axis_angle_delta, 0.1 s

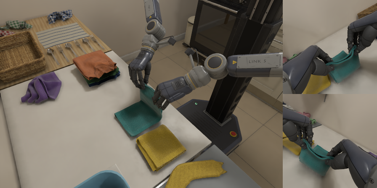R 569 -53 903, 17 36 -92, 95 18 25, 0, tips 15 38 126, 21 53 126, 4 53 126, -12 47 122, -28 49 109. L 569 46 903, 19 -33 -92, -95 18 -26, 0, tips 15 -38 125, 21 -54 126, 6 -52 126, -12 -47 122, -28 -49 109. Base. Camera 891 398 1415, -40 -58 -71, -82 57 0

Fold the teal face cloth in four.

right position: 2.4 -0.3 -0.4; rotation: 0.09 0.93 -0.35 7.2; gripper: 0.0; thumb: 0.7 4.8 -3.0; index: -0.3 -2.8 -1.5; middle: 0.1 -1.5 -0.9; ring: 0.0 0.0 0.0; little: 0.0 0.1 0.0
left position: 2.5 0.1 -0.3; rotation: 0.07 0.96 0.27 7.3; thumb: 0.7 -4.7 -2.9; index: -0.3 2.9 -1.5; middle: -0.1 1.5 -0.9; ring: 0.0 0.0 0.0; little: 0.0 0.0 0.0
base: 0.0 0.0 0.0
